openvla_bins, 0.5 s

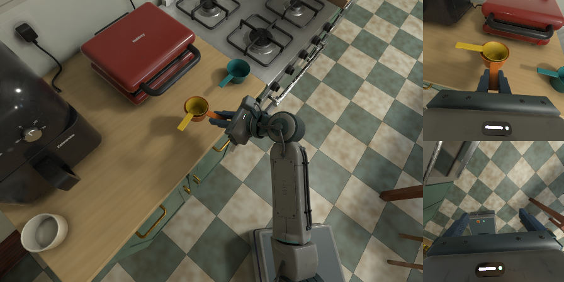R 736 -251 649, -7 36 93, 99 -6 9, 110. L 13 -67 616, -76 -18 63, 48 -80 35, 17. Camera 636, 7 -36 -93

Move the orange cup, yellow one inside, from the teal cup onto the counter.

128 128 128 128 128 128 255 73 197 108 132 115 106 0
